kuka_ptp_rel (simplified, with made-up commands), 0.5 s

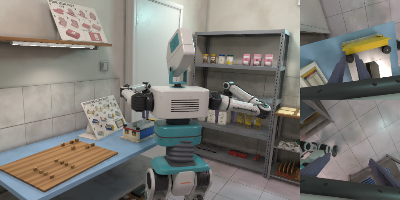R joints -59 68 84 135 99 -115 25, 220 -439 171, 0 0 -100, 0 -100 0, 128. L joints 92 10 -89 54 -89 92 168, 588 80 118, 0 0 -100, -83 -56 0, 32. Torso joints 380. Base. Camera -1307 512 635, 95 -24 -19, -23 -97 3

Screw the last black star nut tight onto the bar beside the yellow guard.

R: PTP_REL {A1 -0.02, A2 0.07, A3 -0.05, A4 -0.04, A5 -0.02, A6 0.04, A7 0.02}
L: PTP_REL {A1 -0.25, A2 -0.05, A3 -0.10, A4 -0.14, A5 -0.11, A6 -0.25, A7 -0.10}
L: GRIP(13.0)
